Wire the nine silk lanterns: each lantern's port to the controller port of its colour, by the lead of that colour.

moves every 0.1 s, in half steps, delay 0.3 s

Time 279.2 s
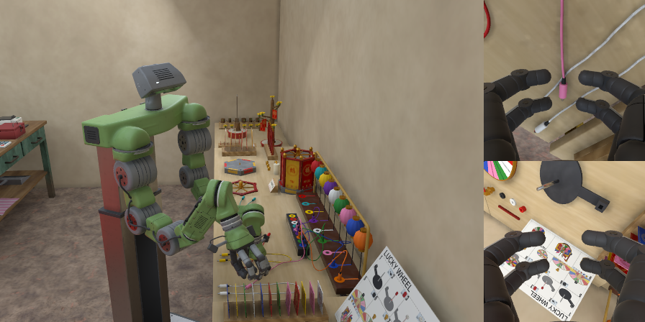C520 R509677513539586465466548581037t519473630i518526631m482527630r482474630e445678571 L511740605501600500575499434028t518522631i518478631m482478631r482522631e468696667

L498516501501504497500
L497534499503506497500
L497540499503504497500
L500534500
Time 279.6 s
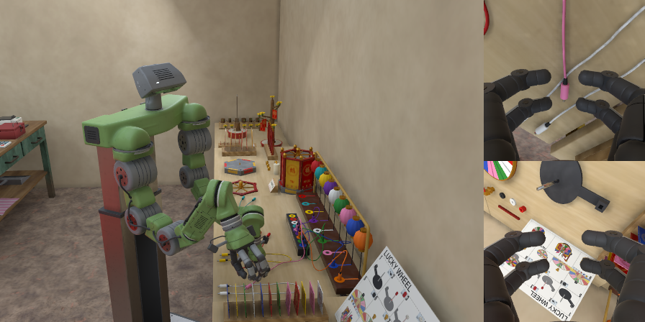C520 R510677513539585465466548581037t519473630i518526631m482527630r482474630e445678571 L511741605500600500575500434028t518522631i518478631m482478631r482522631e468696667

L499526503
L499518503
L499508503
hold
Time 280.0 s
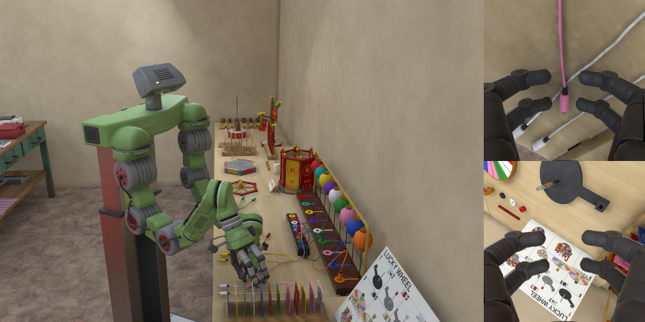C520 R510677513539586465466548581037t519473630i518526631m482527630r482474630e445678571 L511748604502600502573500432028t518522631i518478631m482478631r482522631e468699667

Lt500501501
hold
Lt500498501i500503500m500503500r500497500
Lt500496501i500505500m500505500r500495500
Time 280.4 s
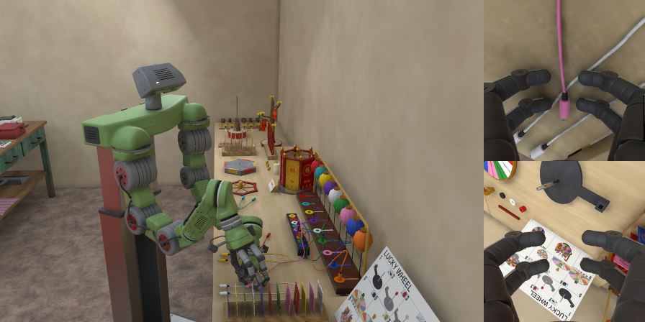C520 R509676513539585465466548581037t519473630i518526631m482527630r482474630e445678571 L511750604502600502573499432027t518522630i518478631m482478631r482522631e467700667

Li500505500m500505500r500495500
Lt500497501i500505500m500505500r500495500
Lt500497501i500505500m500505500r500495500
L497504503501500502500t500497500i500505500m500505500r500495500
R499498503 Lt500502500i500505500m500505500r500495500
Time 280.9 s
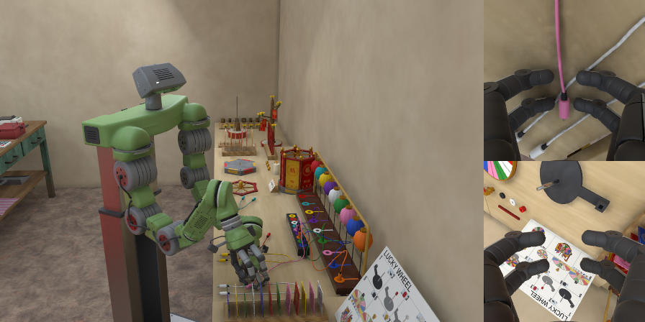C520 R510677513539586465466548581037t519473630i518526631m482527630r482474630e445678571 L511750604503600502573499432021t518519630i518482631m482482631r482518631e467700667

Li500505499m500506499r500495499
Li500505500m500503500r500500499
Li500505500m500500499
Li500505500
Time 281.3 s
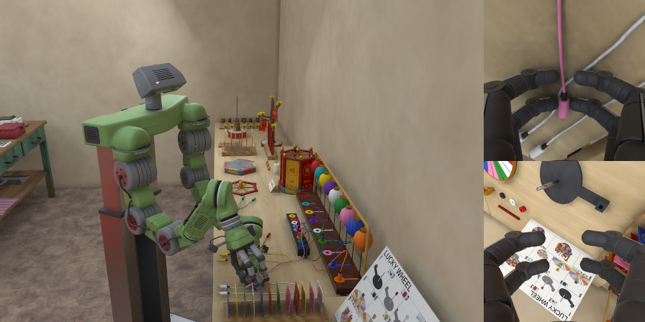C520 R509677513539585465466548581037t519473630i518526631m482527630r482474630e445678571 L511750604502600502573500432013t518517630i518488631m482486631r482513631e468700667

L499502503i500505500
Li500505500
Li500505499
Lt500490497i500513491m500513493r500486493
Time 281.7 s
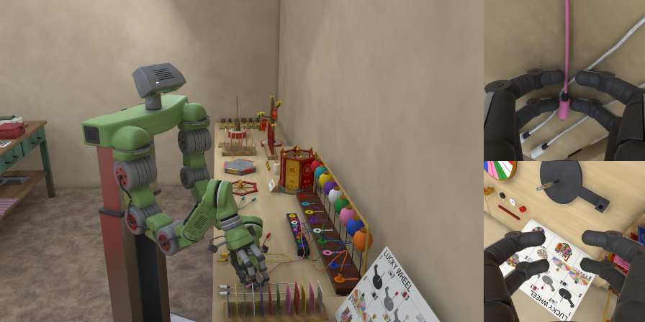C520 R509677513539585465466548581037t519473630i518526631m482527630r482474630e445678571 L511751604502600502573500432010t518518629i518492631m482487631r482514631e468700667

Lt500481490i500523479m500526482r500474482
Lt500475484i500528470m500534471r500467471
Lt500478485i500528471r500468473
Lt500480486i500528473m500533472r500468475
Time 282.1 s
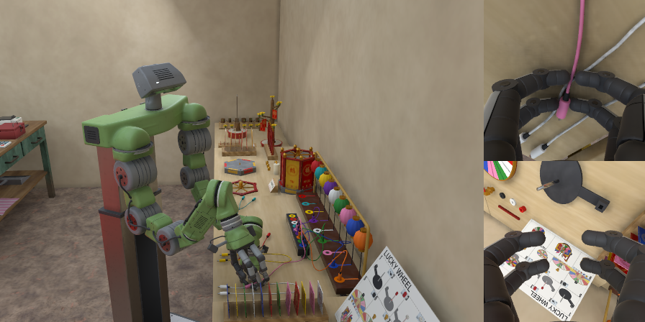C520 R509677513539585465466548581037t519473630i518526631m482527630r482474630e445678571 L511751604502600502573500432001t518517629i518500629m482487630r482513630e468700667

Lt500480486m500533472
Lt500479485i500530471m500534472r500467475
Li500530470r500467474
Lm500534471
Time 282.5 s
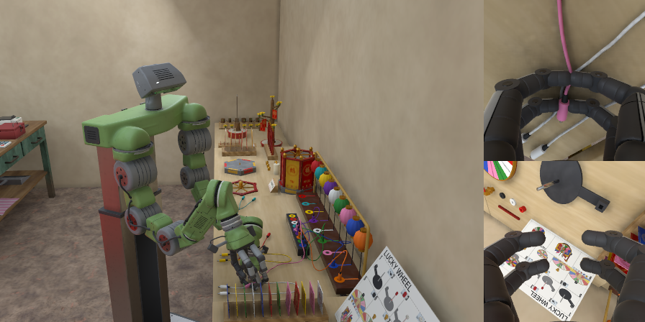C520 R510677513539586465466548581037t519473630i518526631m482527630r482474630e445678571 L511751604502600502573500432000t518511628i518500628m482489629r482511628e468700667

Lm500535470r500467473
hold
hold
Lt500478484i500531469
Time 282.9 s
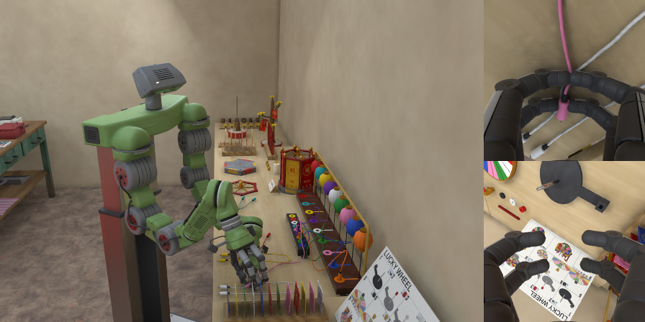C520 R509677513539585465466548581037t519473630i518526631m482527630r482474630e445678571 L511751604502600502573500432000t518510628i518500629m482489630r482510628e468700667

hold
hold
L499494503r500466473
L499488503
L501474502t500478483
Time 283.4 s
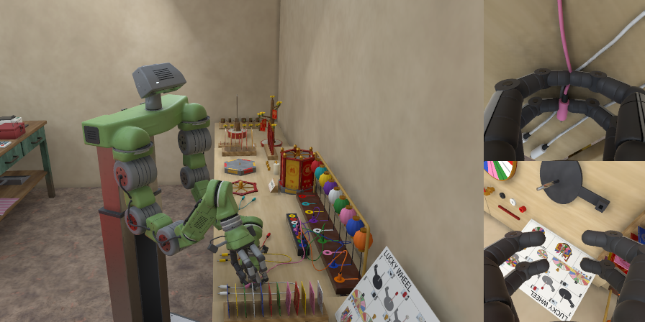C520 R509677513539585465466548581037t519473630i518526631m482527630r482474630e445678571 L511751604502600502573500432000t518510629i518500629m482489630r482510628e468700667

L501462502
L499450503r500466472
L499446503
L500462500
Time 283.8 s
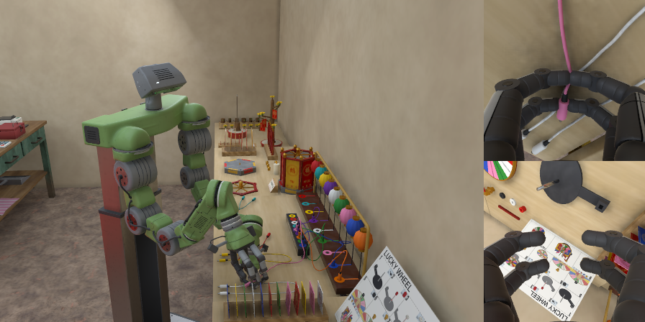C520 R510677513539586465466548581037t519473630i518526631m482527630r482474630e445678571 L511749604502600502573500432000t518510629i518500629m482489630r482510629e468699667

hold
L499498503
hold
hold
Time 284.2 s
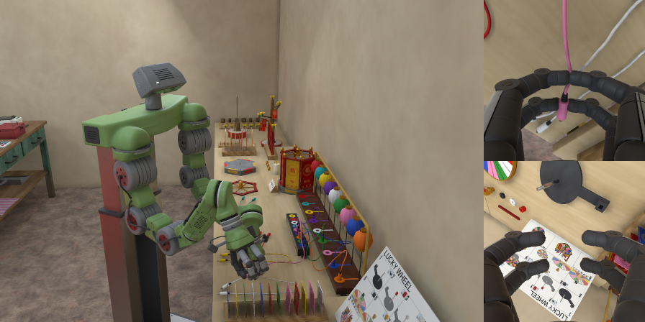C520 R509677513539585465466548581037t519473630i518526631m482527630r482474630e445678571 L511739604502600502573500432000t519510629i518500629m482489630r482510629e468695666

hold
L501476504
L508454506501498497500
L525436517506492485500
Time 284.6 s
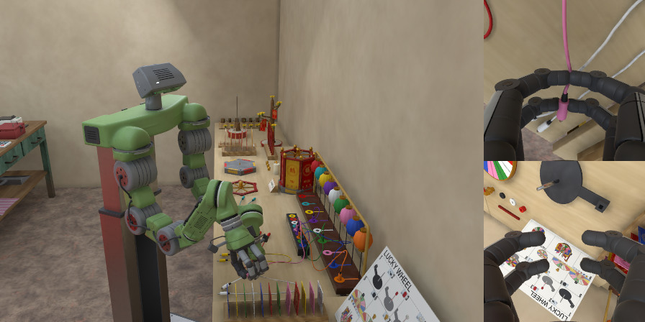C520 R510677513539586465466548581037t519473630i518526631m482527630r482474630e445678571 L511738604502600502573500432000t519510629i518500629m482489630r482510629e468695666

L542428530512486473500
L568428544516486461500
L588436554520488453500
L601450560521490450500m500536469e500486506
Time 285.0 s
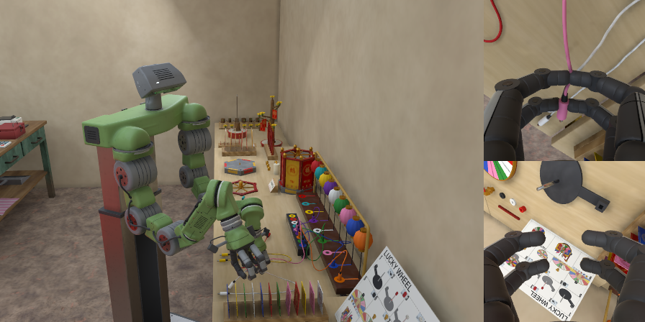C520 R510677513539586465466548581037t519473630i518526631m482527630r482474630e445678571 L513730606506600504575498434000t519510629i518500629m482489630r482510629e469690665

L607462565522494448500
L610472568524498447500
L611482570524500447500
L613486569528504446500
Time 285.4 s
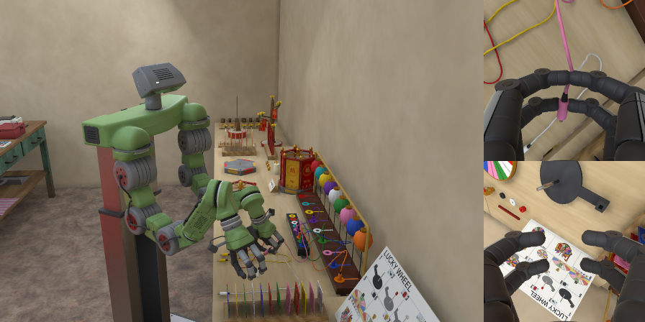C520 R509676513539585465466548581037t519473630i518526631m482527630r482474630e445678571 L531717617535592518578482440000t519510629i518500629m482489630r482510629e469685666

L612492567533508448500
L614498567538512449500
L614506567543516447500
L608518562552522448500
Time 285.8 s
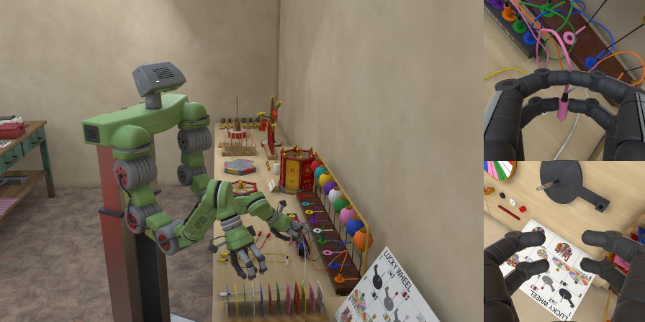C520 R510677513539585465466548581037t519473630i518526631m482527630r482474630e445678571 L556712632565568533568467435000t519510629i518500629m482489630r482510629e469691669

L598530553560526452500
L573546534555524462500
L545556514542522473500
L523552507523514486500
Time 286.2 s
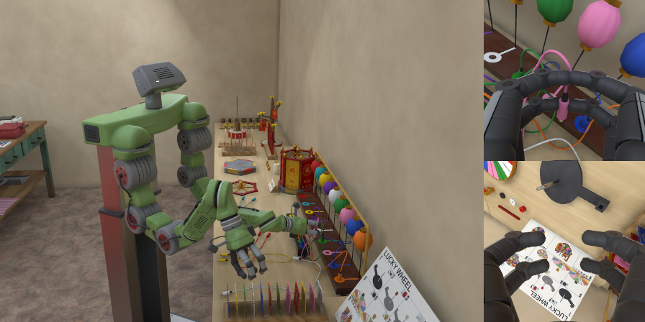C520 R510677513539585465466548581037t519473630i518526631m482527630r482474630e445678571 L581712646587528541549470418000t519510629i518500629m482489630r482510629e471699674

L510544503
L503524503502502499500
L499508503500502500500
hold
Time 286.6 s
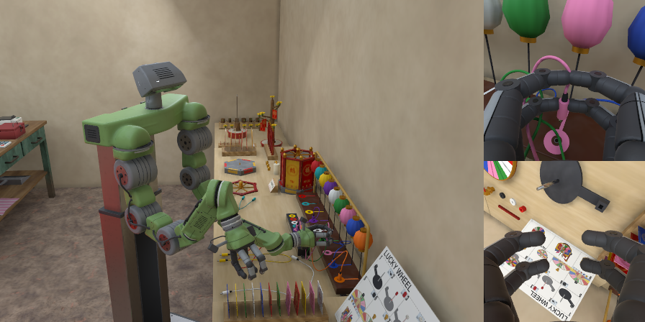C520 R510677513539585465466548581037t519473630i518526631m482527630r482474630e445678571 L593721651594498533532490406000t519510629i518500629m482489630r482510629e473704676

hold
hold
L503512501503500501500
L503522501504500501500
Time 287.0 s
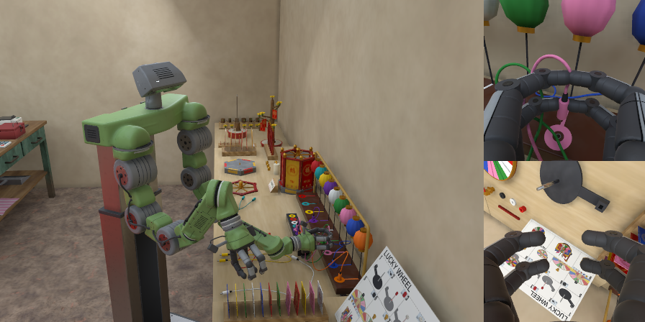C520 R510677513539585465466548581037t519473630i518526631m482527630r482474630e445678571 L593724651595498532531490406000t519510629i518500629m482489630r482510629e474705676

L501528502
L500528500
L498522501
L497514503
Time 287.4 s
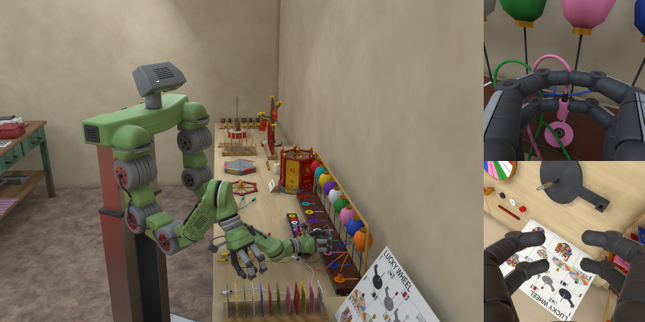C520 R510677513539585465466548581037t519473630i518526631m482527630r482474630e445678571 L593726651595498532531492405000t519510629i518500629m482489630r482510629e475705675

L494506506
L491500510
L487500511
L487500511
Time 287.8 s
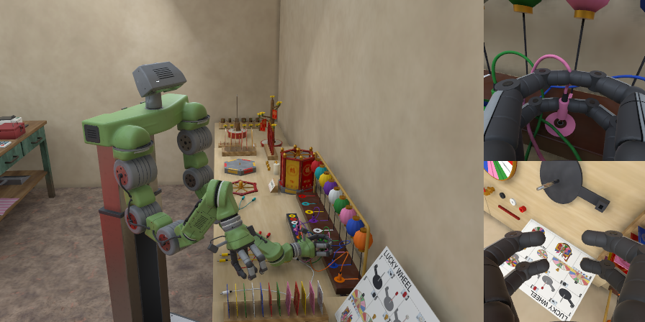C520 R510677513539585465466548581037t519473630i518526631m482527630r482474630e445678571 L593731651595497532531492405000t519510629i518500629m482489630r482510629e476705674

L491500510
hold
L504496499
L509492495
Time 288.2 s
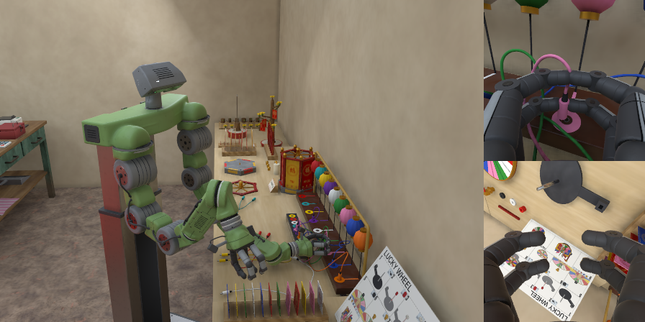C520 R509677513539585465466548581037t519473630i518526631m482527630r482474630e445678571 L591731652595497532531492405000t519510629i518500629m482489630r482510629e474706676

L510490492
L508492493
hold
hold
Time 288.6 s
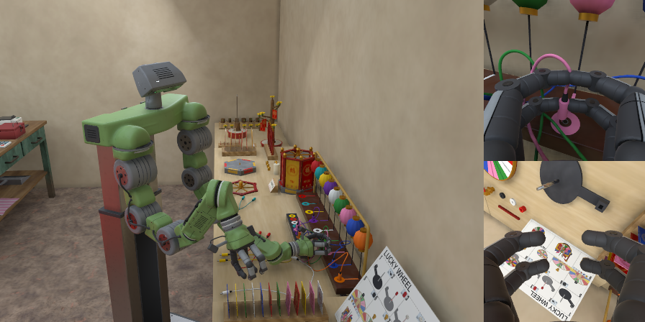C520 R510677513539585465466548581037t519473630i518526631m482527630r482474630e445678571 L592731652595498532531492405000t519510629i518500629m482489630r482510629e474706676

hold
L501502502
L501506502
L499510503
L499512503
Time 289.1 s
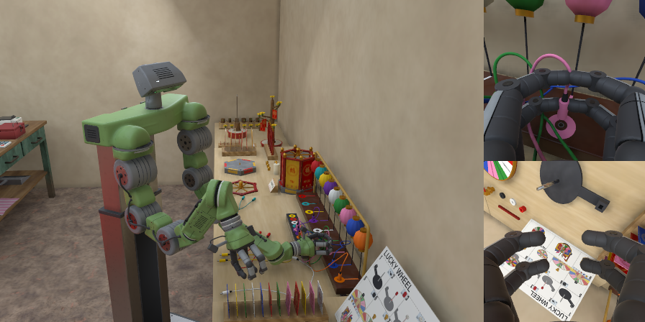C520 R510677513539585465466548581037t519473630i518526631m482527630r482474630e445678571 L593730651595497532531492405000t519510629i518500629m482489630r482510629e475705675

L499512503
L497518503
L497526503
L499528503
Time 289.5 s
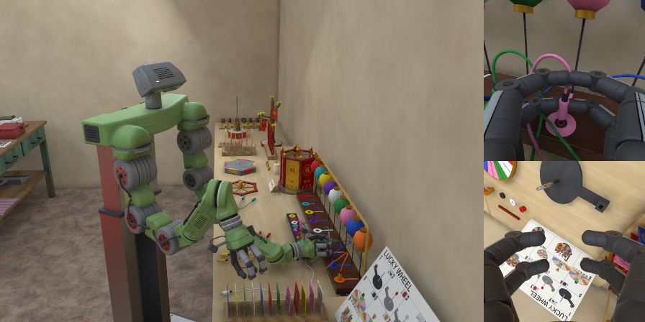C520 R509677513539585465466548581037t519473630i518526631m482527630r482474630e445678571 L593731651595497532531492405000t519510629i518500629m482489630r482510629e476705674

L499524503
hold
hold
L498522505
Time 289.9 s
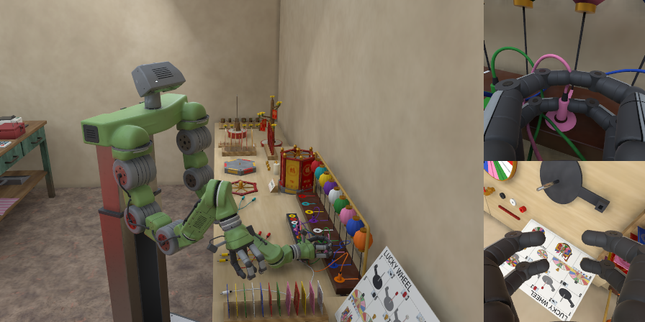C520 R509676513539585465466548581037t519473630i518526631m482527630r482474630e445678571 L593733651595497532531492405000t519510629i518500630m482489630r482510629e477705673

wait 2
L498524505
L498526505
L498530505
hold
L498532505
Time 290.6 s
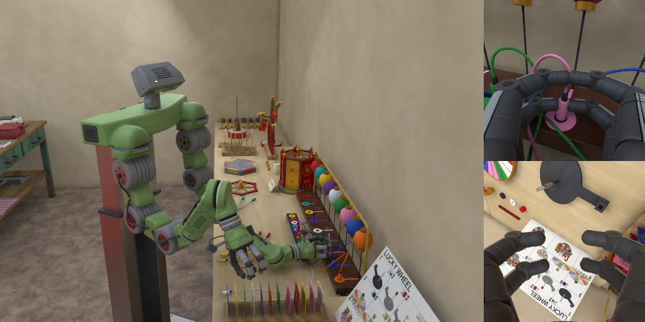C520 R509676513539585465466548581037t519473630i518526631m482527630r482474630e445678571 L593734651595498532531492405000t519510629i518500630m482489630r482510629e477705673

hold
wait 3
L496518506
L496506506
L498494505
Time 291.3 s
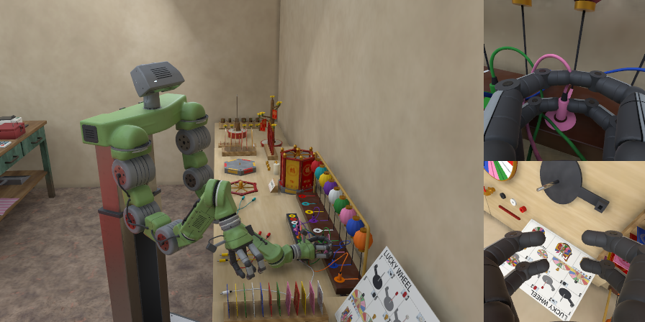C520 R509676513539585465466548581037t519473630i518526631m482527630r482474630e445678571 L593734650595498532531492405000t519510629i518500630m482488630r482510629e478705673

L498482505
L497470503
L499460503
L499458503
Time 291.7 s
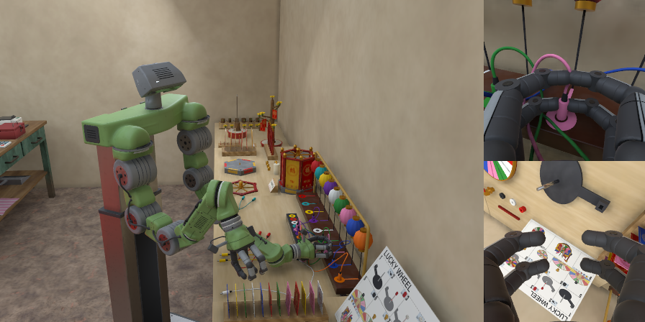C520 R510677513538586465466548581037t519473630i518526631m482527630r482474630e445678571 L593734651595499532531493405000t519510629i518500630m482489631r482510629e476705674

L497472503
L498484501
hold
L501500502
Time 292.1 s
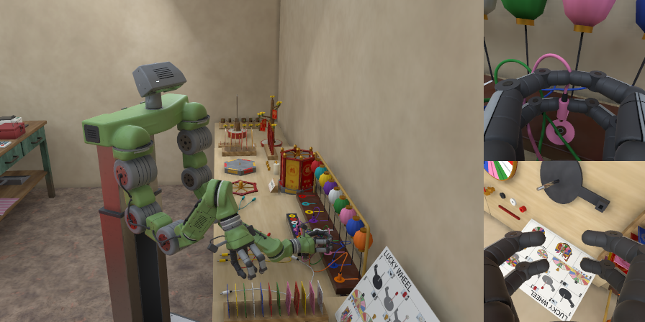C520 R509676513539585465466548581037t519473630i518526631m482527630r482474630e445678571 L593726651595498532531492405000t519510629i518500630m482489631r482510629e474705675

hold
hold
hold
hold
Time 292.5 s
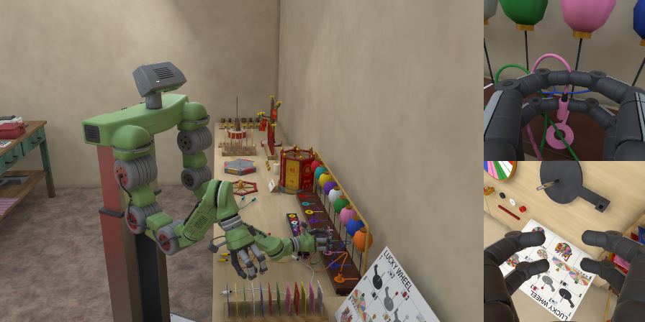C520 R510677513539586465466548581037t519473630i518526631m482527630r482474630e445678571 L593725651595498532531492405000t519510629i518500629m482489631r482510629e474705676

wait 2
L503510497498498501500
L506522494
L505524496
L502520499
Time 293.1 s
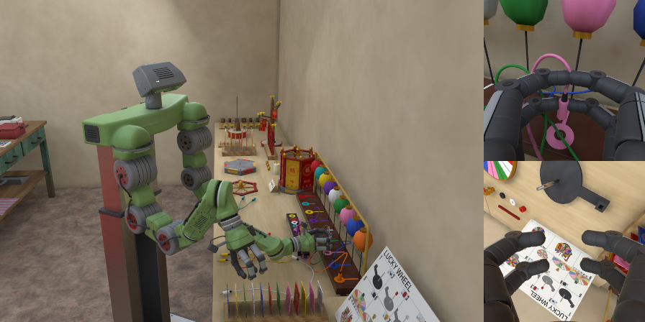C520 R510677513539585465466548581037t519473630i518526631m482527630r482474630e445678571 L593725651595497532531492405000t519510629i518500629m482489631r482510629e474705676

L498516501
L497510503
L494506506m500536468
L489502510
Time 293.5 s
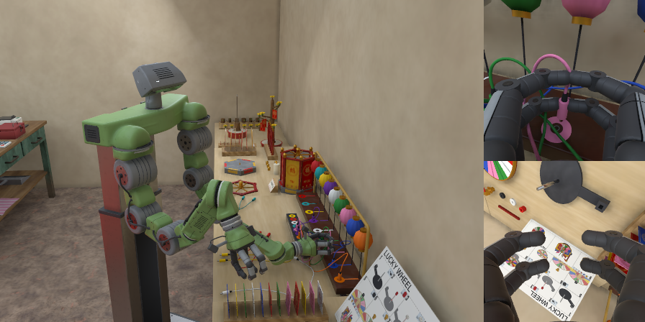C520 R510677513539586465466548581037t519473630i518526631m482527630r482474630e445678571 L594730650595498533532491406000t519510629i518500629m482489631r482510629e477705673

L485500512498500501500
L483500512
L484500514
L484500516r500465471
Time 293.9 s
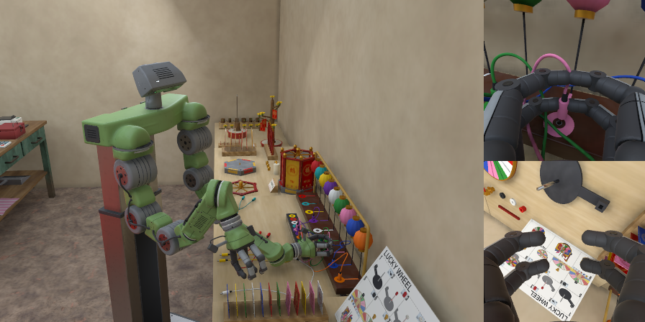C520 R510677513539585465466548581037t519473630i518526631m482527630r482474630e445678571 L593731651595498533532491406000t519510629i518500629m482489631r482510629e476705674

L487498513t500478482r500464469
L492498509
L501494504r500463466
L509492495t499477483r500463467
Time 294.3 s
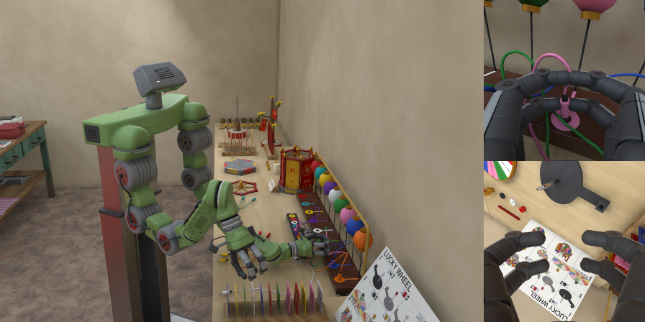C520 R510677512538586465466548581037t519473630i518526631m482527630r482474630e445678571 L591731652595498532532490406000t519510629i518500629m482491631r482512631e473706676

L516492490
L513496489
L508496493t500478482
Li500532466
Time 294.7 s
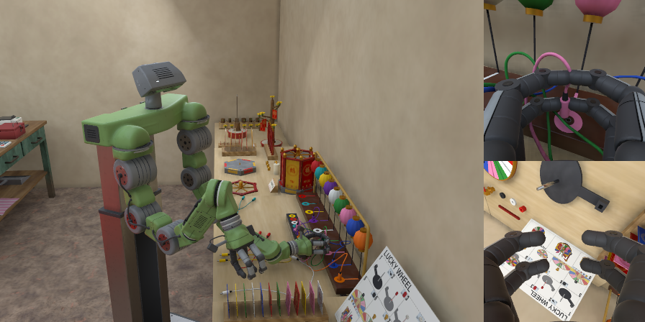C520 R509676513539585465466548581037t519473630i518526631m482527630r482474630e445678571 L591730653594498533532490406000t519510629i518500629m482491631r482512631e473706676

Lt501477480
hold
L499498503
Lt499477481i500531468
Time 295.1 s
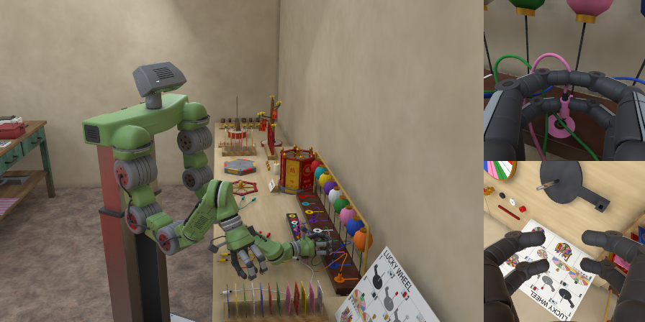C520 R510677513539586465466548581037t519473630i518526631m482527630r482474630e445678571 L593730651595498533532491406000t518510631i518499630m482491631r482512631e475705674

Lt499477482
hold
hold
Lt499477481
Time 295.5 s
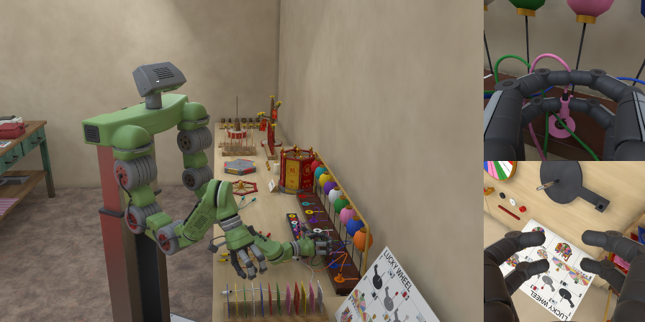C520 R510677513539586465466548581037t519473630i518526631m482527630r482474630e445678571 L593730651595498533532491406000t519510630i518500630m482491631r482512631e475705675

hold
L495498504501502497500i500532466
L492498507
L494502506i500531467
L497504503t502477482i500532467
L499506503
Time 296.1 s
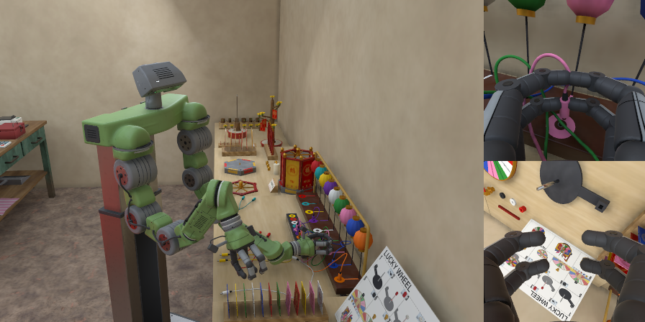C520 R510677513539585465466548581037t519473630i518526631m482527630r482474630e445678571 L593730651595498532532491406000t517510630i518500630m482491631r482512631e475705675

L501508502t501477481
L506504498i500532466
L509500495
L511502494t500477479i500533463
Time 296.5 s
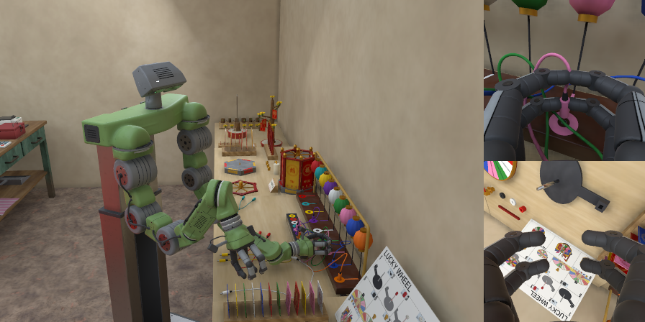C520 R510677513539585465466548581037t519473630i518526631m482527630r482474630e445678571 L592731652595497532531491405000t519510630i518499630m482491631r482512631e474706675

L511502494m500535467
L513500495
L513500495t499476480i500533464
L511500496t499476481i500532465
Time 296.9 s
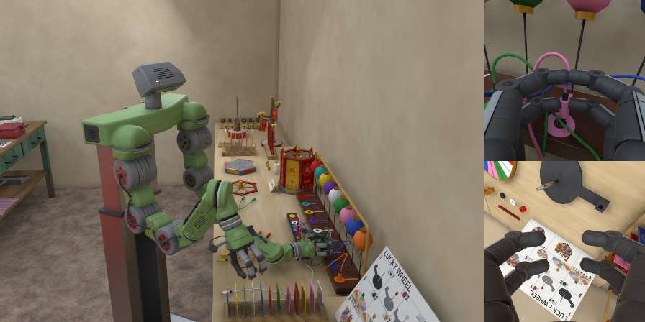C520 R509676513539585465466548581037t519473630i518526631m482527630r482474630e445678571 L594731651595497532531491405000t519510631i518498632m482491631r482511631e476705674

L509500497
L506500498
L499498503t499476479i500533463
L490494508
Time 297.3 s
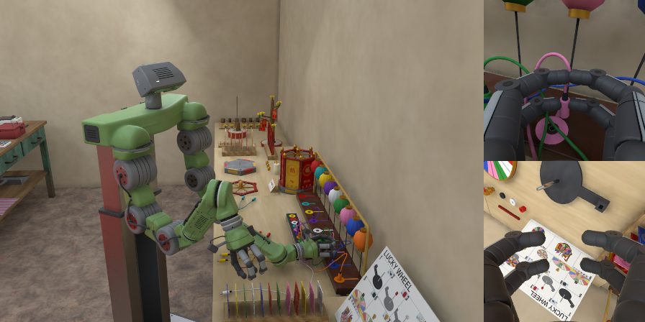C520 R510677513539585465466548581037t519473630i518526631m482527630r482474630e445678571 L596731649595497532531491406000t519510631i518499632m482491631r482512631e479704672

L483490512
L479490513
L480494511
L489496506
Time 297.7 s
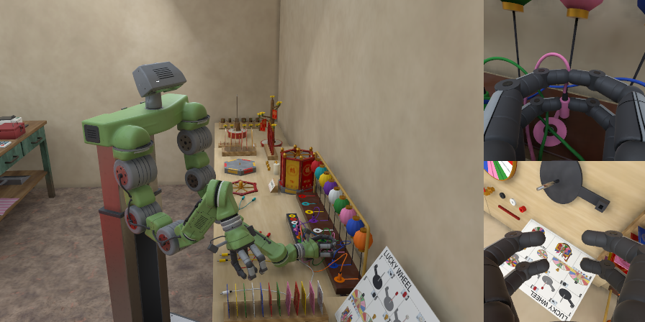C520 R510677513539586465466548581037t519473630i518526631m482527630r482474630e445678571 L596731649595498532531491405000t518510632i518498632m482491631r482511631e479704672

hold
hold
hold
hold
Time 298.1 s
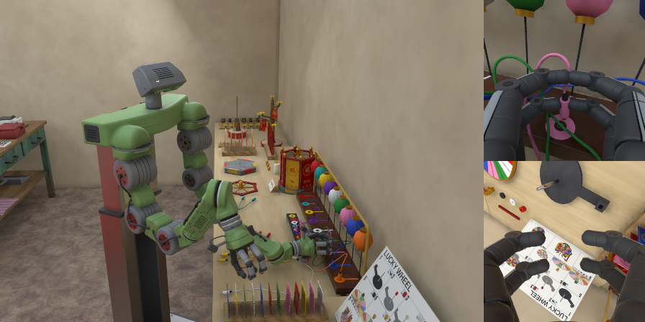C520 R509676513539585465466548581037t519473630i518526631m482527630r482474630e445678571 L593730651595497532531491405000t518510632i518499632m482491631r482511631e475705675

L497502503
L497506503
L499510503498500501500
L498512501
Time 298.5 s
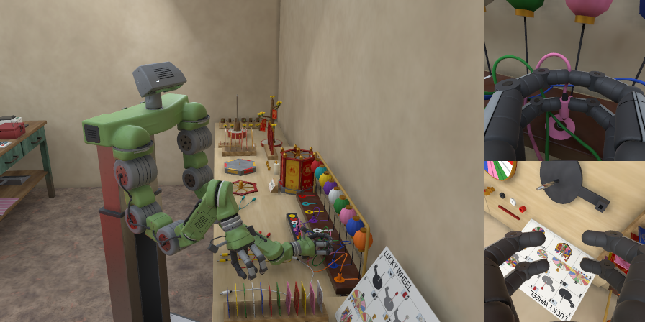C520 R510677513539586465466548581037t519473630i518526631m482527630r482474630e445678571 L593730651595497532531491405000t518510632i518499632m482491631r482511631e475705675

L498514501
L497520503
L497530503
L499536503
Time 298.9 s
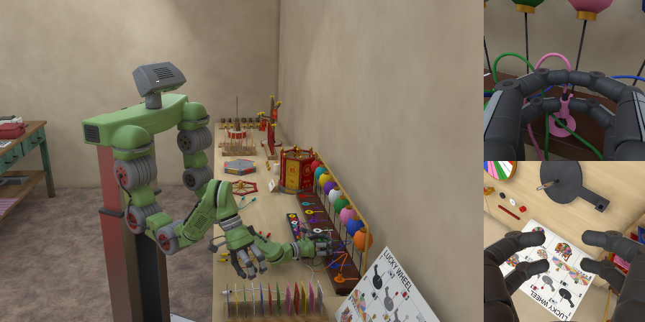C520 R509676513539585465466548581037t519473630i518526631m482527630r482474630e445678571 L593731651595497532531490406000t518510632i518499632m482490631r482511631e476705674

L497538503
hold
hold
hold
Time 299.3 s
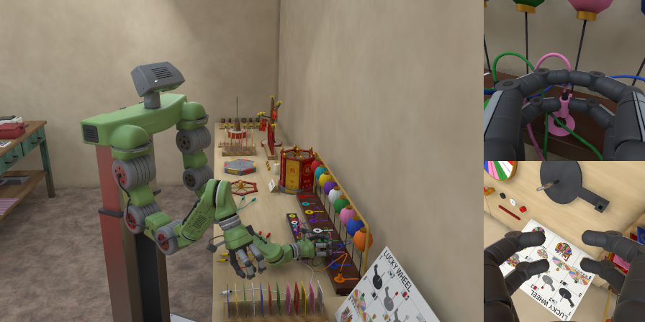C520 R509676513539585465466548581037t519473630i518526631m482527630r482474630e445678571 L593731651595496532531489406000t518510632i518499632m482490631r482511631e477705673

hold
hold
L498530505
L499522504
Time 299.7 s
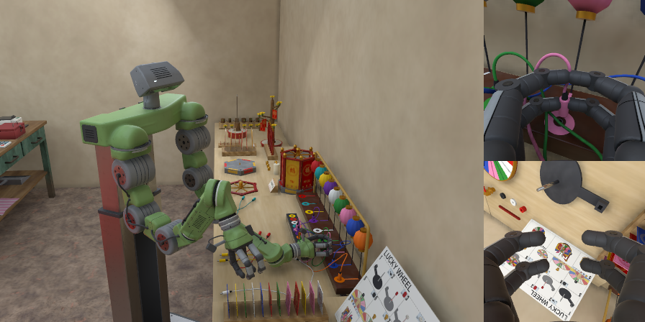C520 R509676513539585465466548581037t519473630i518526631m482527630r482474630e445678571 L593732651595496532531489406000t518510632i518499632m482490631r482511631e477705673

L499514504
L499506504
L499498504
L497490503
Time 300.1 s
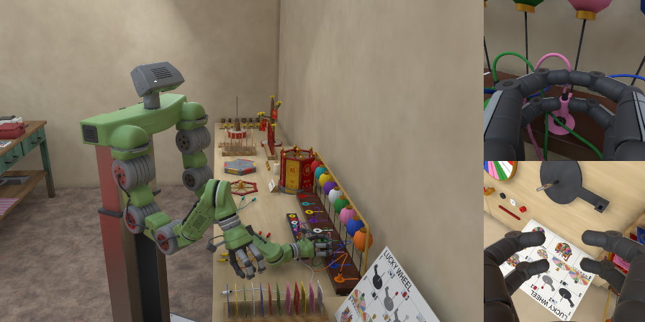C520 R509676513539585465466548581037t519473630i518526631m482527630r482474630e445678571 L593731651595497532531490406000t518510632i518499632m482490631r482511631e477705674

L497484503
L497480503
L499484503
hold
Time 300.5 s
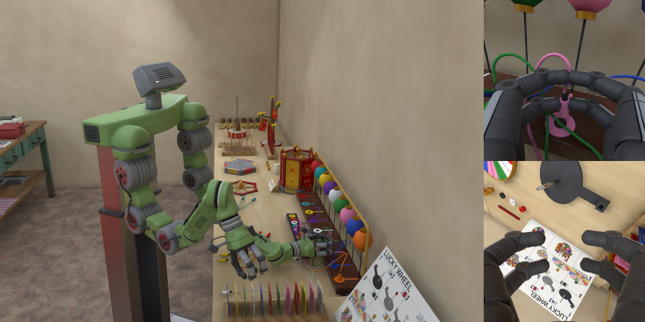C520 R510677513538586465466548581037t519473630i518526631m482527630r482474630e445678571 L593731651595498532531491406000t518510632i518499632m482490631r482511631e475705675

hold
L498500501
hold
hold
